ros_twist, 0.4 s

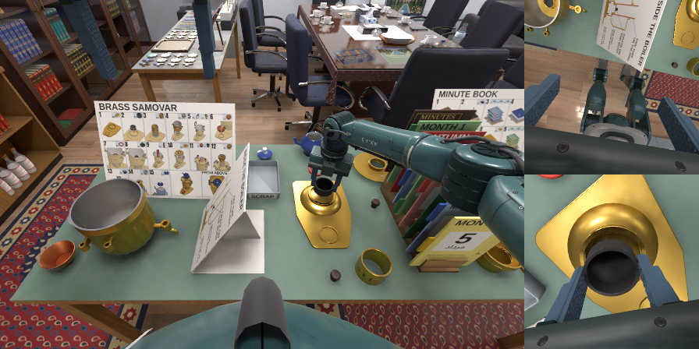R 603 -189 76, 0 0 -100, -38 -93 0, 55. L 398 123 501, 0 0 -100, 0 -100 0, 110. Base. Head 0 45. Camera 111 0 607, 71 0 -70, 0 -100 0

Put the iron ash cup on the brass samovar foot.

right_twist: {linear: {x: -0.004, y: 0.001, z: -0.009}, angular: {x: 0.00, y: 0.00, z: 0.00}}
right_gripper: {position: 0.046}
left_twist: {linear: {x: 0.000, y: 0.000, z: 0.000}, angular: {x: 0.00, y: 0.00, z: 0.00}}
left_gripper: {position: 0.110}
cmd_vel: {linear: {x: 0.000, y: 0.000}, angular: {z: 0.000}}
head: {pan: 0.00, tilt: 0.00}
